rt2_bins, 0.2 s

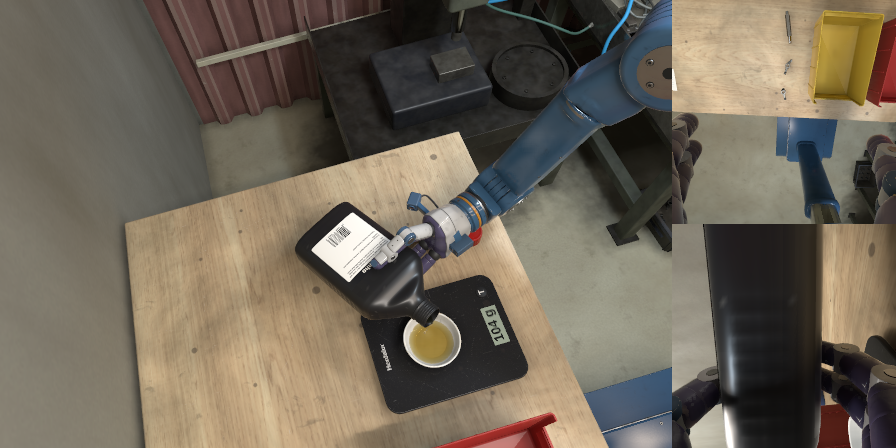R 633 -444 106, 94 35 -1, -5 10 -99, 49, tips 0 -40 145, 12 26 146, -12 26 146. L 548 224 459, 0 0 -100, 0 -100 0, 126, tips 0 75 145, 12 -74 147, -12 -74 147. Camera 716 -167 838, -5 -46 -89, -96 26 -8

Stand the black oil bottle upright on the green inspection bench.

0 129 128 124 137 133 127 185 128 128 128 128 128 128 128 128 128 128 128 128 128 128 128 0 128 128 128 128 128 128 128 128 128
